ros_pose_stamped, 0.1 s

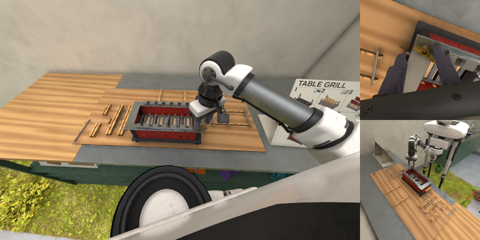R 477 -179 157, 0 0 -100, -25 97 0, 40. Base. Head -16 53. Camera 241 -21 535, 58 -17 -80, -28 -96 0
pose: {position: {x: 0.4767, y: -0.1791, z: 0.1570}, orientation: {x: 0.125, y: -0.992, z: -0.002, w: 0.001}}
gripper: {position: 0.0399}
base: {forward: 0.0000, left: 0.0000, turn_left: 0.000}
head: {pan: -0.280, tilt: 0.921}

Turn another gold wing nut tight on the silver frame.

pose: {position: {x: 0.4994, y: -0.1858, z: 0.1570}, orientation: {x: 0.181, y: -0.984, z: -0.001, w: -0.001}}
head: {pan: -0.278, tilt: 0.920}
